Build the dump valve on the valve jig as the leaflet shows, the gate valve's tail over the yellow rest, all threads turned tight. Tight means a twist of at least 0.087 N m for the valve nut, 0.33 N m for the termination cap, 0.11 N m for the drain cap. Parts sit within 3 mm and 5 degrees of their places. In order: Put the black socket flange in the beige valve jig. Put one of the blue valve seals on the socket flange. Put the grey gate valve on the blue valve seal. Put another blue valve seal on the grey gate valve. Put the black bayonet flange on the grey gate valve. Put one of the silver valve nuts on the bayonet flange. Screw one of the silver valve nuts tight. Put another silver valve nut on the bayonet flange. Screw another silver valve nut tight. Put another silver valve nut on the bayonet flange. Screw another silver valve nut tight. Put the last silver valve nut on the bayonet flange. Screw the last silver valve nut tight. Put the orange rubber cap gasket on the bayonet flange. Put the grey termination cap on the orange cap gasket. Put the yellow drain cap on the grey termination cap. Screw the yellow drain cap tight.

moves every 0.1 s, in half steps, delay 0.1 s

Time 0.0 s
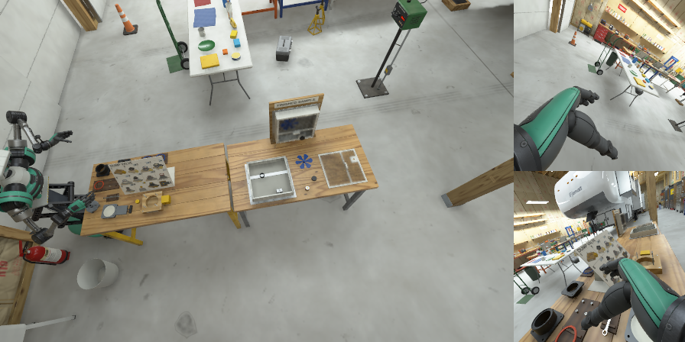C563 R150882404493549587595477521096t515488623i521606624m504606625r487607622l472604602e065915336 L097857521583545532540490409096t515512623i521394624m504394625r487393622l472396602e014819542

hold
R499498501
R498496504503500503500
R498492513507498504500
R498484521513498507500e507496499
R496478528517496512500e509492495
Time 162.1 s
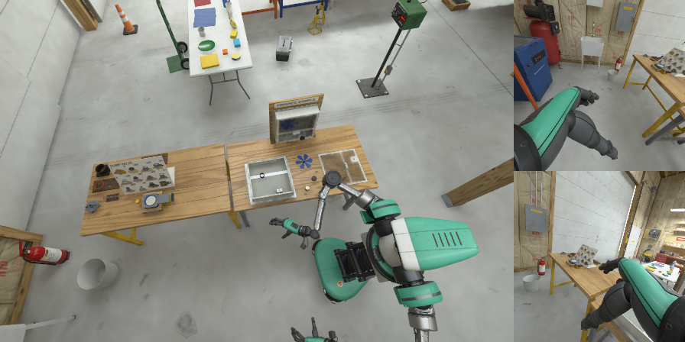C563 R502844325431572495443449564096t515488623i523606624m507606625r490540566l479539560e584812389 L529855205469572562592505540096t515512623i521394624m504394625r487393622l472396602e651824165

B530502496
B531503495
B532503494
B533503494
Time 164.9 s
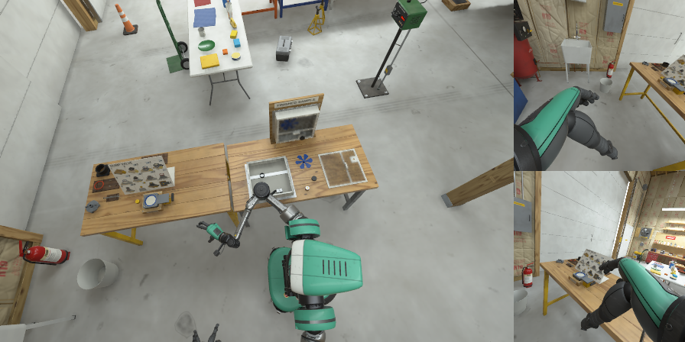C563 R389844322431572505452449571096t515488623i523606624m507606625r490540566l479539560e478812374 L399855200478572566596505526096t515512623i521394624m504394625r487393622l472396602e513824143

B547503492
B548504492
B547504493
B547504493
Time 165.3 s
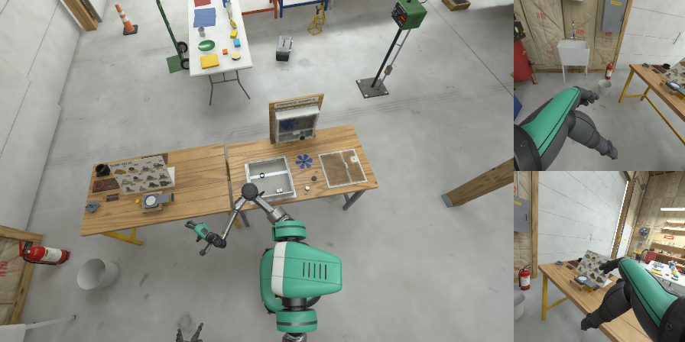C563 R371844323431572507454449572096t515488623i523606624m507606625r490540566l479539560e461812373 L378855201480572567597505524096t515512623i521394624m504394625r487393622l472396602e490824141

B546504492
B546504492
B545503492
B545503493
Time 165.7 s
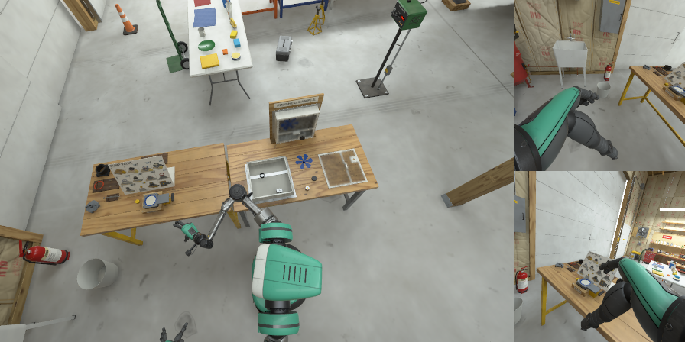C563 R355844324431572508455449573096t515488623i523606624m507606625r490540566l479539560e448812372 L360855202481572567597505522096t515512623i521394624m504394625r487393622l472396602e474824140

B545503493
B544503493
B543503492
B543504493
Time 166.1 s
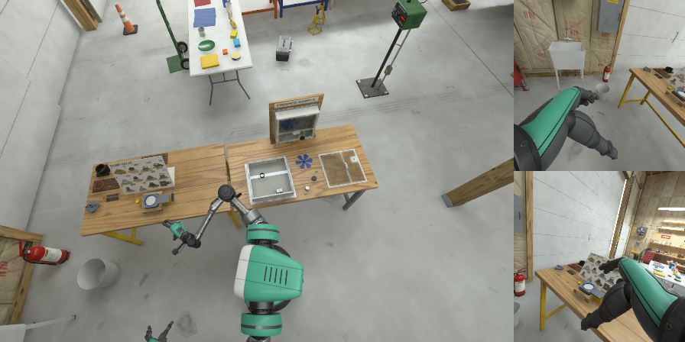C563 R338844326431572509457449574096t515488623i523606624m507606625r490540566l479539560e432812372 L340855204482572567598505520096t515512623i521394624m504394625r487393622l472396602e452824140

B542504493
B541503493
B540503493
B540503494
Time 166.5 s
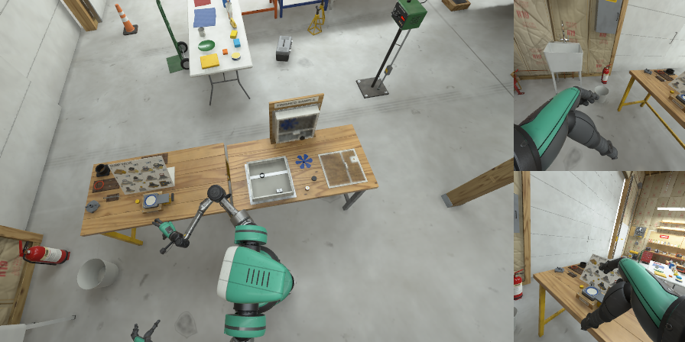C563 R322844327432572511458449575096t515488623i523606624m507606625r490540566l479539560e417812372 L321855205484572568598505518096t515512623i521394624m504394625r487393622l472396602e432824139

B538503494
B538503494
B536503494
B535503494
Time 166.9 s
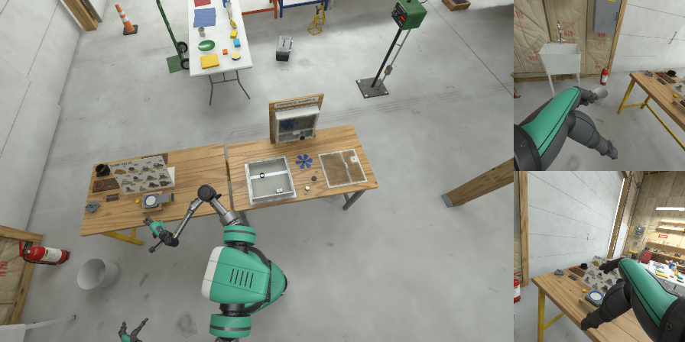C563 R305844330432572512460449576096t515488623i523606624m507606625r490540566l479539560e399812373 L302855208485572568599505516096t515512623i521394624m504394625r487393622l472396602e409824139

B534503494
B534503494
B532502495
B531502495
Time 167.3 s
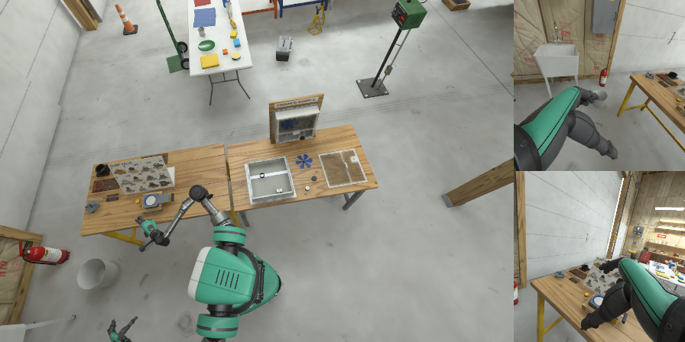C563 R292844332432572513461449577096t515488623i523606624m507606625r490540566l479539560e387812373 L288855210486572568599505515096t515512623i521394624m504394625r487393622l472396602e394824140

B529502495
B528503495
B526502496
B526502496
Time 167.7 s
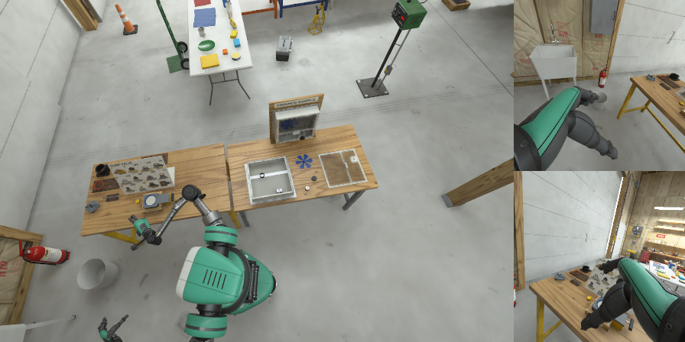C563 R283844334432572514462449577096t515488623i523606624m507606625r490540566l479539560e379812374 L276855212487572568599505513096t515512623i521394624m504394625r487393622l472396602e383824140

B524502496
B523502496
B521502497
B520502497
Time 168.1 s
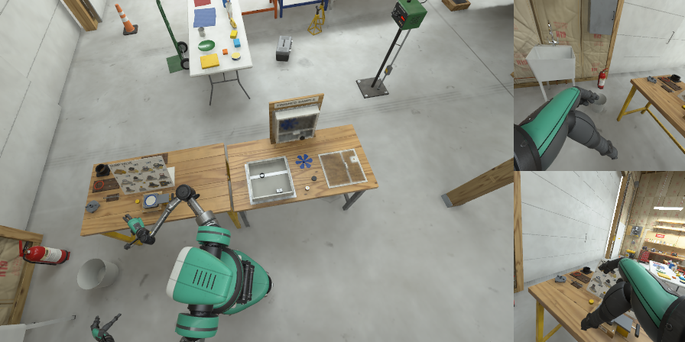C563 R274844335432572515463449578096t515488623i523606624m507606625r490540566l479539560e370812374 L266855213488572569599505512096t515512623i521394624m504394625r487393622l472396602e372824141

B518501497
B516501497
B515501497
B513501498
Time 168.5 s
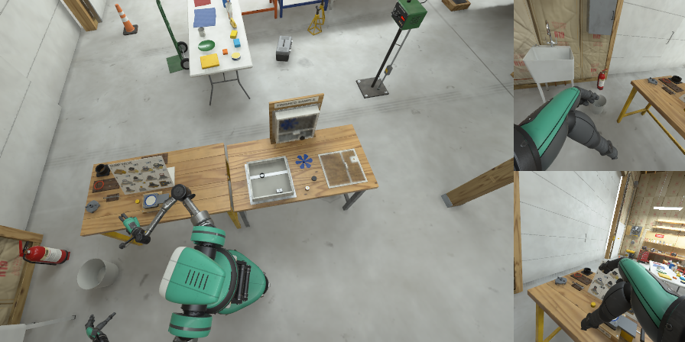C563 R267844337433572515463449578096t515488623i523606624m507606625r490540566l479539560e363812375 L258855215489572569599505512096t515512623i521394624m504394625r487393622l472396602e363824141

B512501498
B510501498
B509501498
B507501499
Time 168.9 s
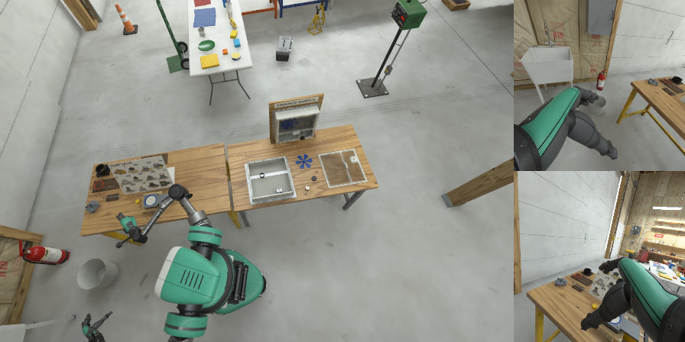C563 R263844338433572516464449578096t515488623i523606624m507606625r490540566l479539560e359812375 L253855216489572569599505511096t515512623i521394624m504394625r487393622l472396602e357824142

B505501499
B503500500
B502500500
hold
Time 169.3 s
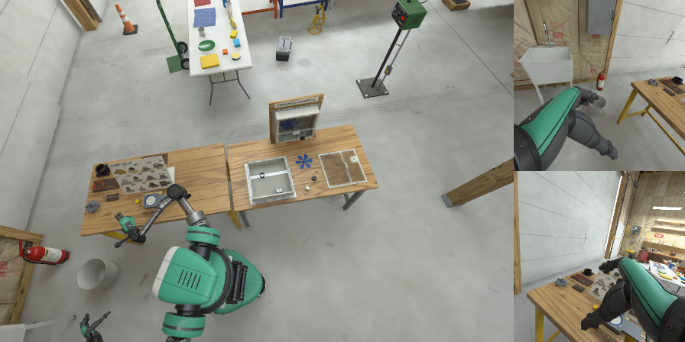C563 R261844338433572516464449578096t515488623i523606624m507606625r490540566l479539560e357812375 L251855216489572569599505511096t515512623i521394624m504394625r487393622l472396602e354824142

hold
hold
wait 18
L496490490497496503500
L489482477491490505500
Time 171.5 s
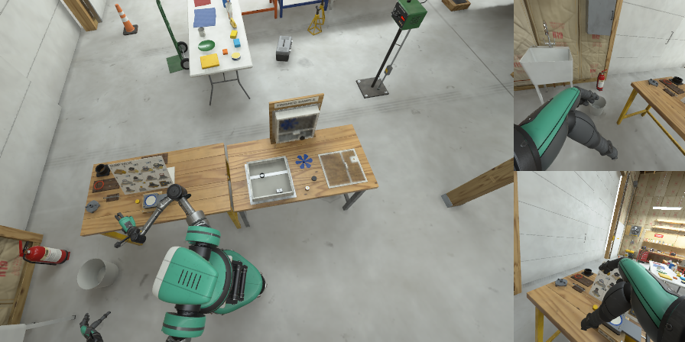C563 R261844338433572516464449578096t515488623i523606624m507606625r490540566l479539560e357812375 L251855216489572569599505511096t515512623i521394624m504394625r487393622l472396602e354824142

L483468459481480512500
L477458444471468519500
L473456434460456527500
L469458430452448534500
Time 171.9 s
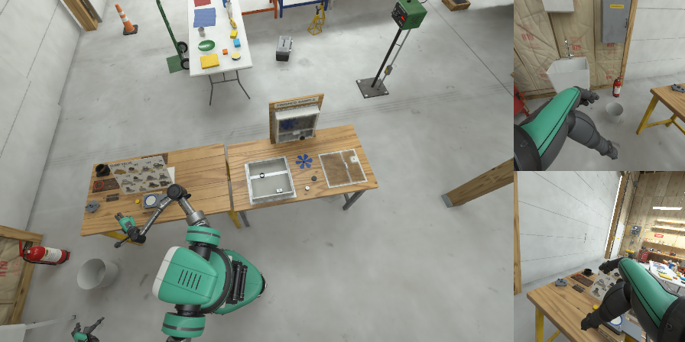C563 R261844338433572516464449578096t515488623i523606624m507606625r490540566l479539560e357812375 L246849206470579553595518526096t515512623i521394624m504394625r487393622l472396602e356823141

L465464428448442535500
L462470425447438534500
L457480420454436530500
L451488408465436525500
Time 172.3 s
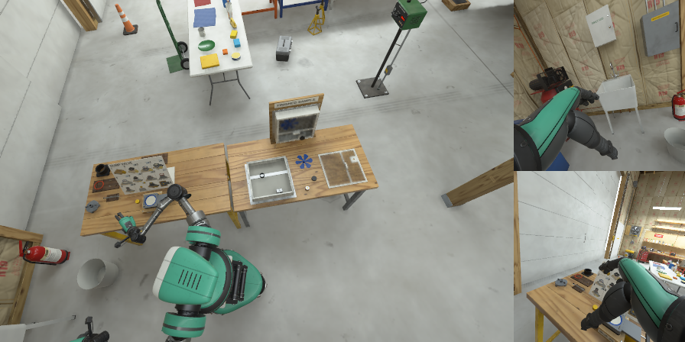C563 R261844338433572516464449578096t515488623i523606624m507606625r490540566l479539560e357812375 L237841186437578498566555551096t515512623i521394624m504394625r488393622l472396602e350824144

L445500395485438517500e445510538
L442508387503444511500
L446512391515458510500
L456518404520470509500
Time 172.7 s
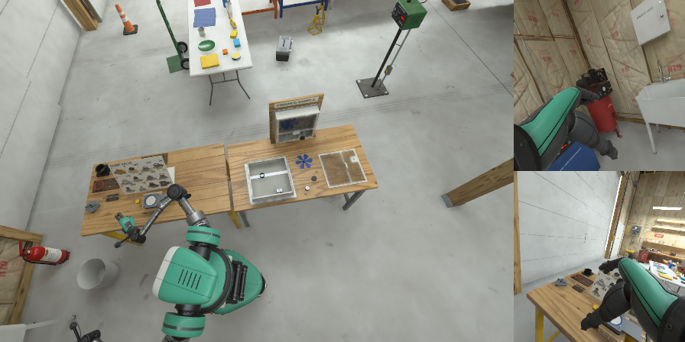C563 R261844338433572516464449578096t515488623i523606624m507606625r490540566l479539560e357812375 L227841165436572473540561568096t515512623i521394624m504394625r487393622l472396602e342826150

L469516427515482507500
L481514454508490503500
L491508479504496502500
hold
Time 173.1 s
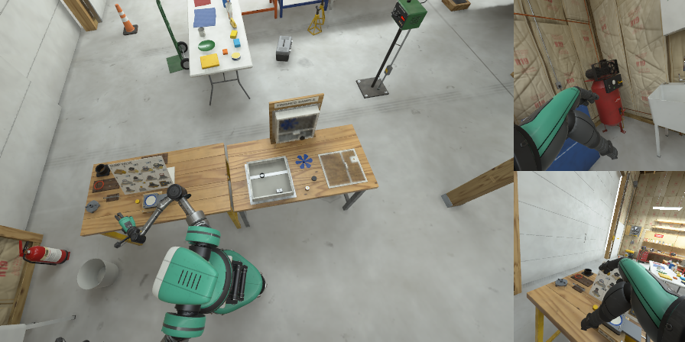C563 R261844338433572516464449578096t515488623i523606624m507606625r490540566l479539560e357812375 L220845152436572473529555578096t515512623i521394624m504394625r487393622l472396602e338828153

L500500500
hold
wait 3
L500500500 B502502497
B505505491
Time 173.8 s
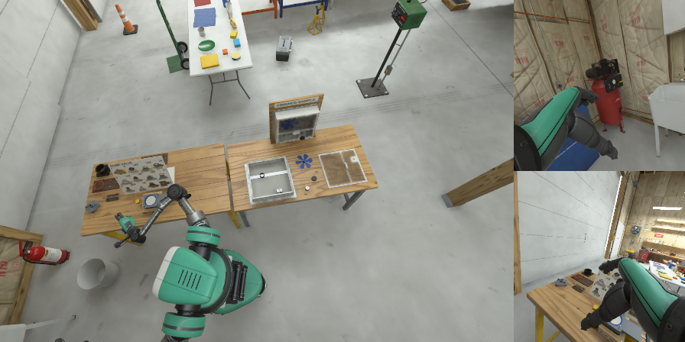C563 R261844338433572516464449578096t515488623i523606624m507606625r490540566l479539560e357812375 L220845152436572473529555578096t515512623i521394624m504394625r487393622l472396602e338828153

B508508485
B511511480
B515515475
B518518470
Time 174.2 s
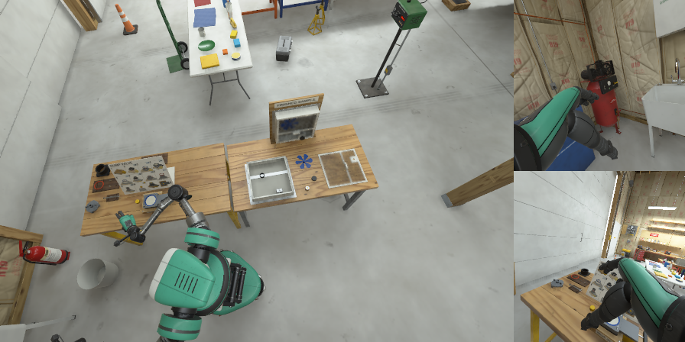C563 R261844341433572519468449580096t515488623i523606624m507606625r490540566l479539560e358812374 L211844157434572476532555577096t515512623i521394624m504394625r487393622l472396602e331828153

B521520465
B524522459
B527525454
B530528450
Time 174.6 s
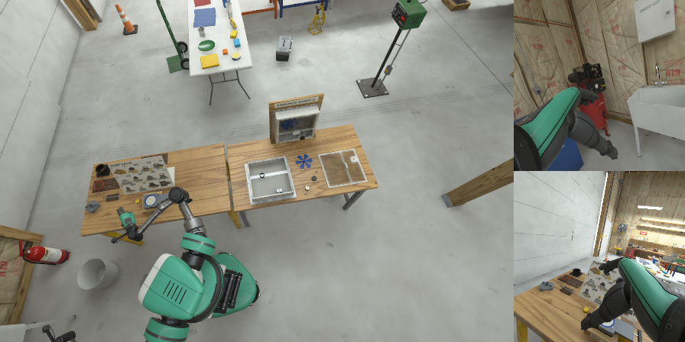C563 R260844349436572527478449583096t515488623i523606624m507606625r490540566l479539560e360812369 L188844173432572484542555572096t515512623i521394624m504394625r487393622l472396602e304828154

B533530446
B535532442
B537534438
B539536435
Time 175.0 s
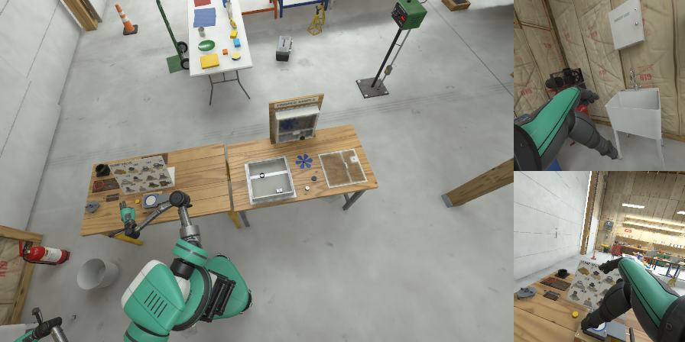C563 R260844358441572536490449585096t515488623i523606624m507606625r490540566l479539560e362812365 L163845194431572494552555566096t515512623i521394624m504394625r487393622l472396602e280828157

B541537432
B543538429
B544539427
B545540425
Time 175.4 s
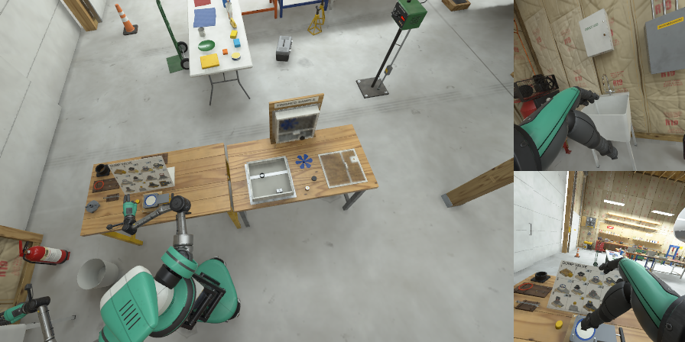C563 R262844371449572547507449586096t515488623i523606624m507606625r490540566l479539560e364812357 L135844229431572508564555554096t515512623i521394624m504394625r487393622l472396602e243828170

B546541424
B547542423
B548542422
B548542421
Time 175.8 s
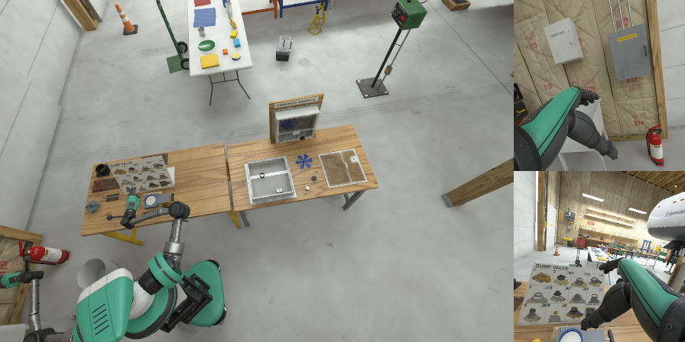C563 R269844385463572558528449581096t515488623i523606624m507606625r490540566l479539560e364812346 L110845280435572525575555537096t515512623i521394624m504394625r487393622l472396602e196828199

B548542422
B547542423
B546541424
B545540425
